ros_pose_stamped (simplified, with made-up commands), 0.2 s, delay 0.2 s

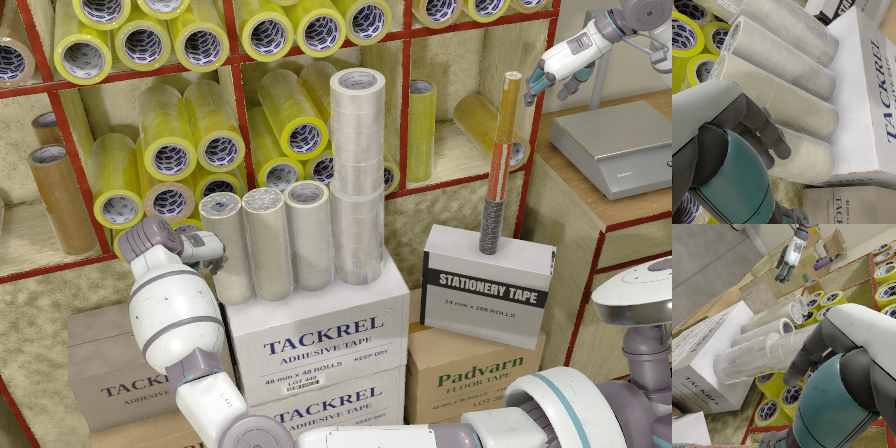R 659 -59 1407, 42 1 -91, -1 100 1, 35, tips 21 20 153, 21 96 155, 9 54 92. L 693 705 1105, 35 18 -92, -49 87 -1, 55, tips 21 -20 153, 30 -95 155, 6 -95 155. Camera -419 690 2122, 74 -20 -64, -29 -96 -4
right_pose: {position: {x: 0.6590, y: -0.0587, z: 1.4071}, orientation: {x: -0.001, y: 0.976, z: 0.005, w: 0.216}}
right_gripper: {position: 0.0348}
right_thumb: {thumb_x: 0.0213, thumb_y: 0.0199, thumb_z: 0.1533}
right_index: {index_x: 0.0213, index_y: 0.0958, index_z: 0.1547}
right_middle: {middle_x: 0.0088, middle_y: 0.0544, middle_z: 0.0923}
left_pose: {position: {x: 0.6927, y: 0.7051, z: 1.1054}, orientation: {x: -0.250, y: 0.947, z: 0.045, w: 0.194}}
left_gripper: {position: 0.0552}
left_thumb: {thumb_x: 0.0213, thumb_y: -0.0197, thumb_z: 0.1533}
left_index: {index_x: 0.0298, index_y: -0.0954, index_z: 0.1549}
left_middle: {middle_x: 0.0057, middle_y: -0.0954, middle_z: 0.1550}

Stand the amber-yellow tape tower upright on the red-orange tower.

finished: true
